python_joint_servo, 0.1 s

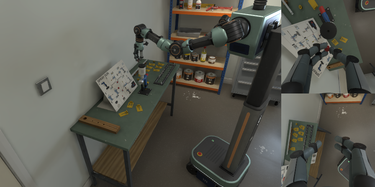R joints 7 39 122 27 -97 161, 514 -390 369, 48 -17 -86, -74 -60 -29, 33, tips 0 -26 145, 12 25 147, -12 24 147. L joints 57 15 51 7 -103 -19, 678 382 370, 10 4 -99, -98 15 -9, 2, tips 0 11 146, 12 -10 147, -12 -7 146. Torso joints 900. Base. Camera -349 1269 979, 62 -54 -57, -67 -74 -3
right.servo_j([0.130, 0.683, 2.131, 0.470, -1.698, 2.813])
right.gripper.move(0.033)
right.move_thumb(0.000, -0.026, 0.145)
right.move_index(0.012, 0.025, 0.147)
right.move_middle(-0.012, 0.024, 0.147)
left.servo_j([1.003, 0.254, 0.895, 0.126, -1.801, -0.323])
left.gripper.move(0.002)
left.move_thumb(0.000, 0.011, 0.146)
left.move_index(0.012, -0.010, 0.147)
left.move_middle(-0.012, -0.007, 0.146)
torso.move(0.900)
base.move(0.000, 0.000, 0.000)

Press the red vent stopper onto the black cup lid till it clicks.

right.servo_j([0.130, 0.682, 2.133, 0.469, -1.700, 2.814])
right.gripper.move(0.034)
right.move_middle(-0.012, 0.025, 0.146)
left.servo_j([1.120, 0.205, 0.714, 0.090, -1.828, -0.364])
left.gripper.move(0.000)
left.move_thumb(0.000, 0.006, 0.144)
left.move_index(0.012, -0.002, 0.144)
left.move_middle(-0.012, -0.006, 0.146)
